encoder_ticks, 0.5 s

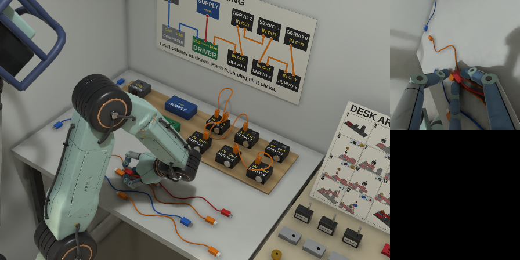R joints 21 3 132 59 71 30, 323 85 24, 5 80 -60, -1 -60 -80, 25, tips 0 -20 146, 18 10 146, -18 10 147. Torso joints 56. Base. Camera -564 -673 1152, 66 40 -64, 56 -83 5
2286,2078,3555,2725,2857,2386,25,0,-20,146,18,10,146,-18,10,147,56,0,0,2048

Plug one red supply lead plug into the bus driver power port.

2284,2087,3555,2727,2851,2379,25,0,-20,147,18,10,147,-18,12,147,56,0,0,2048
